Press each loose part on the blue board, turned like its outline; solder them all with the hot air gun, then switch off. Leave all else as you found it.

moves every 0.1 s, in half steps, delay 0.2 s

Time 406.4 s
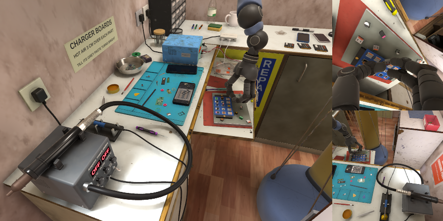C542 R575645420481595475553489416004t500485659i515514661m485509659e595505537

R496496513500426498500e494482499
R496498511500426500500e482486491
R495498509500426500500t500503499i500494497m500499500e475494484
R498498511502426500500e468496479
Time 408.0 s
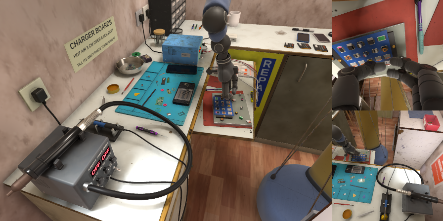C542 R573646430531595498538489592004t500485660i515514661m485508659e570500516

hold
hold
hold
hold
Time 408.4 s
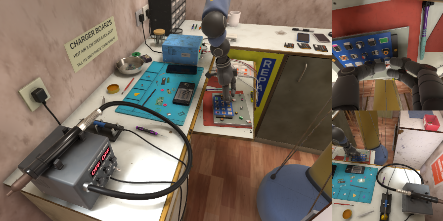C542 R573649431532595501532488594004t500485660i515514661m485508659e568501513

R502498498
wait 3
R502498500500496500500t500505497i500493496m500499499
R502500500500494500500
R502500498500494500500t500506497i500492496m500498499
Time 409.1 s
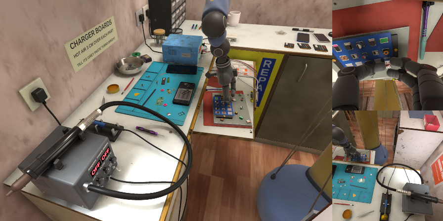C542 R573649430532595501532488594004t500485660i515514661m485508659e568501513

R504500497
R504502499500498502500
R502504500500498502500
R502504500
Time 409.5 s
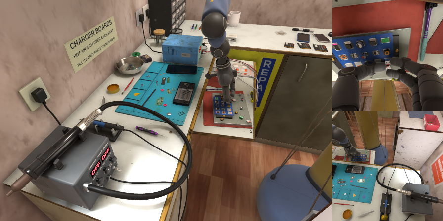C542 R573650430531595502528488595003t500485660i515514661m485507658e567501512

R504504499
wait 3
R504500499t500502499i500496498
R504498499t500500501i500499500
R504496499t500498500i500502500m500502500
R504492499t500497500i500503500m500503500
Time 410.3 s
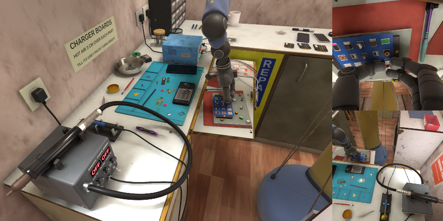C542 R573650430531595502528489595003t500485659i515514661m485507658e567502512

R503482495t500496499i500505500m500506500
R502474489500502502500t500498499i500502499m500508501
R508474464502512510500
R514480435501520518500m500504502e490502487
R519490416502524524500i500499500m500502501e477514467
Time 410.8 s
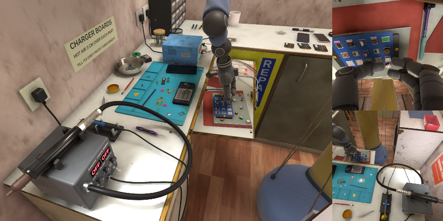C542 R573647430530595502528489595011t500482659i515518661m485512658e567500512

R520498410502526526500e468522454
R518508422503524522500
R512516446502518514500
R508522472501508508500
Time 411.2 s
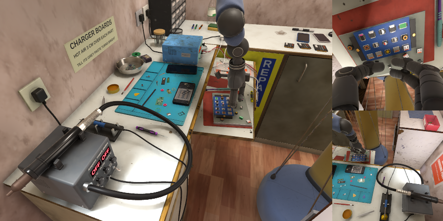C542 R576646413515599500546493589013t500481658i515517660m485516660e562503505

R505522493
R504514499
hold
R502498498
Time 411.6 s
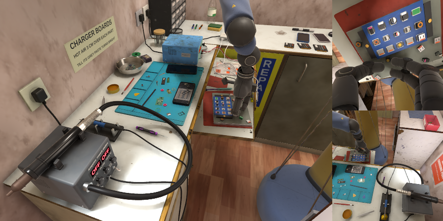C542 R577650406508600501553495584013t500481658i515517660m485516660e558508497

hold
hold
hold
hold
R502502500
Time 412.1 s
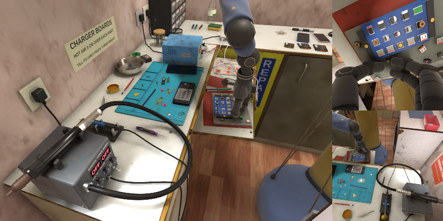C542 R577651406508600500553495585013t500481658i515517660m485516660e558509497

R502506500
R502506500
R502506498
hold
hold
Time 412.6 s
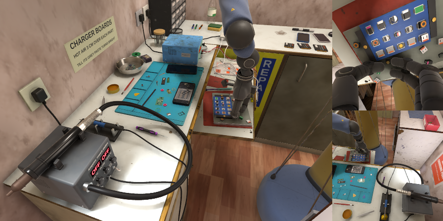C542 R577653406508600500553496585013t500481658i515517660m485516660e558510497

hold
Rt500505500i500495500m500495500
hold
R502498500t500505500i500495500
Rt500504500i500495500m500495500
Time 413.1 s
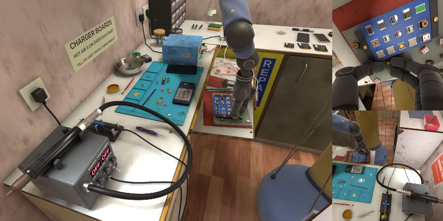C542 R577653406508600500553496585011t500482658i515516660m485515660e558510497

Rt500499500i500499499m500495500
Rt500500499i500498498m500501500
Rt500501498i500497497m500501499
Rt500503498i500497499m500501499
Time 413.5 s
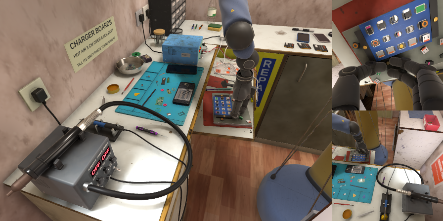C542 R577653406508600500553496585002t500486659i515513662m485509660e558510497

hold
hold
R502486500t500502499
R502476500
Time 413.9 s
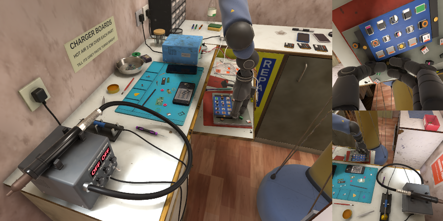C542 R577653406508600500553496585003t500486658i515513661m485510659e558510497

R502468502
R499466506500496500500e505474517
R490474524500486500500
R480486542502476500500
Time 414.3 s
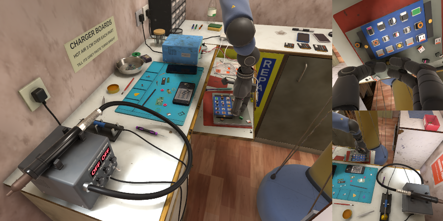C542 R577649406508600500553496585003t500486658i515513661m485510659e558508499

R478498550502472500500
R481508546500474500500
R490514526500484500500
R499516506
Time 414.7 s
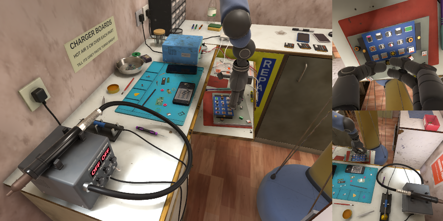C542 R573646414508600502540495592003t500486658i515513661m485510659e562503505

R502510498
R502502498
R502498500
R502498500
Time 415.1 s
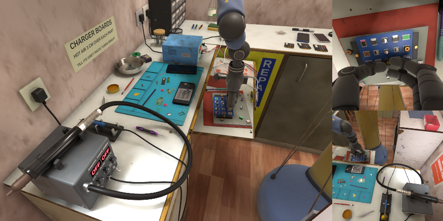C542 R571650418508600502533495594003t500486658i515513661m485510659e563504506

hold
hold
hold
R502498500500498500500t500503499i500495497m500498500
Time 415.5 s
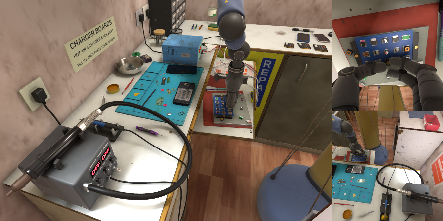C542 R571650418508600502533495594003t500486658i515513661m485510659e563504507

R502500500500496500500i500494497
R502502500500494502500
R502502498t500504498m500499499
R502502498500496500500m500499499
R502502500
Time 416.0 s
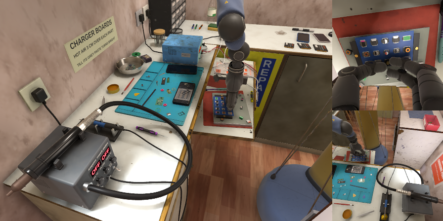C542 R571651418507600502530495595002t500486659i515513661m485508659e563504506

R502502500
R502502500
R502502500
hold
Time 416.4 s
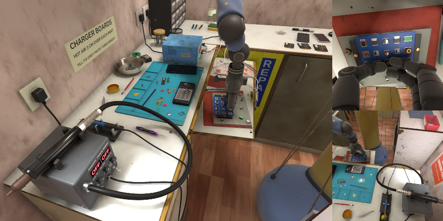C542 R571651418507600502529496596002t500486659i515513661m485508658e563505506

hold
R502500500t500502499i500496498
R502498500t500500501i500499500
R502496500t500498500i500502500m500502500e498492498
R502492498t500497500i500503500m500503500e497492496
R502482498t500497499i500504500m500504500
R506474499500506500500i500502500m500505501
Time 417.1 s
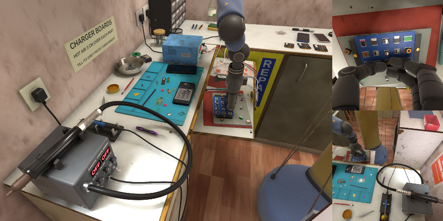C542 R571651418507600503529495596002t500486659i515513661m485508658e563504506

R511476504500524500500t500499500i500500499m500505501
R516482510498544500500m500504501
R518488511496560501500m500502501
R520492513494568501500m500501501
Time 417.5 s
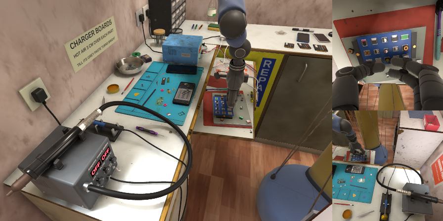C542 R572647418507600502536496593009t500483658i515516661m485513659e564502508

R522494513494570501500e544496550
R522494513496570503500
R522496513496570503500
R522496513496570503500
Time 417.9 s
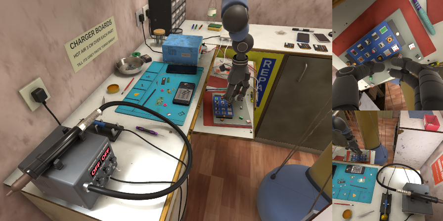C542 R576646421506600495576499565010t500482658i515516660m485515660e572502518

R522496513497570505500
R522500513497572505500
R522500511497572505500e530502526
R522500513499570506500e521500519
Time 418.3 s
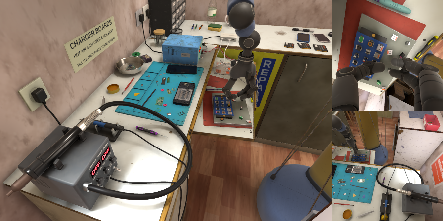C542 R580646424500600491599502517010t500483658i515516660m485515660e581504526

R522500511499570506500
R522502511499568504500
R522504511501560504500
R517506507501550504500
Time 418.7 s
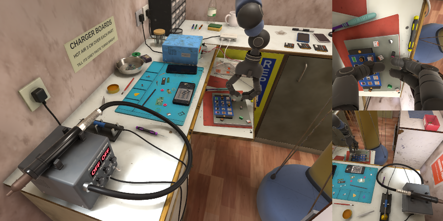C542 R584646427491599492593505463010t500483658i515516660m485515660e585505529

R509512503500530502500
R504516499500512500500
R504512499500504500500
hold
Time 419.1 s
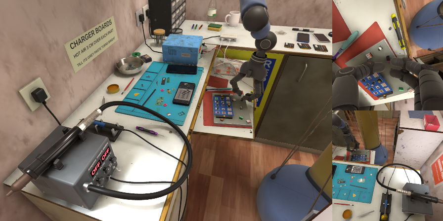C542 R587648429487599496574507433010t500483658i515516660m485515660e586508529

hold
hold
R502498498
hold
hold
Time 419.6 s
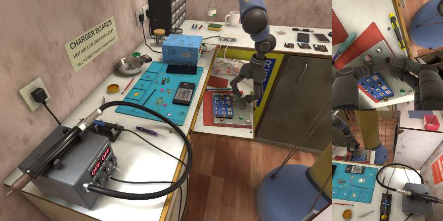C542 R587650429487599496572507431010t500483658i515516660m485515660e585509529

hold
R502502500
R502506500
R502508498e498498498
R502508498
hold
